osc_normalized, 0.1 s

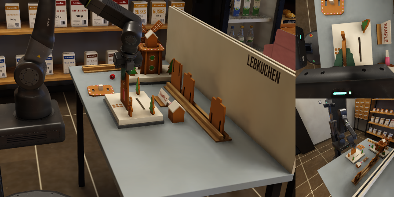R 439 -41 169, 1 39 -92, 100 -1 1, 8. Base. Camera -9 -1570 775, 31 86 -40, 95 -32 4

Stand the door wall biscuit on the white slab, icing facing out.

[0.000, 0.006, -0.009, 0.007, 0.001, 0.000, 0.86, 0.000, 0.000, 0.000]
